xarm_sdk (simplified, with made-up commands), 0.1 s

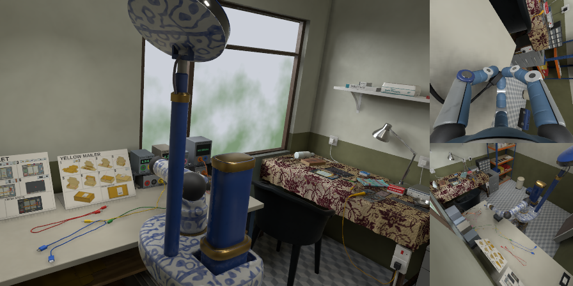R 332 -545 30, -20 -84 -50, -90 -4 43, 8, tips 0 -14 145, 9 4 143, -11 6 145. Base. Camera -876 666 818, 75 -61 -26, -61 -79 9
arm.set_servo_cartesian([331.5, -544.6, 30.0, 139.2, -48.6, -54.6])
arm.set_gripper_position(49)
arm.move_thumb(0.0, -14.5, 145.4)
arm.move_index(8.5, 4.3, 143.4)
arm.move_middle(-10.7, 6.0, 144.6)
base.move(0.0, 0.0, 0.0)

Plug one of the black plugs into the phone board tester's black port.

arm.set_servo_cartesian([331.7, -544.6, 41.5, 139.0, -48.6, -54.4])
arm.set_gripper_position(0)
arm.move_thumb(0.0, -6.2, 141.4)
arm.move_index(4.9, 2.0, 141.1)
arm.move_middle(-3.5, -2.1, 139.5)
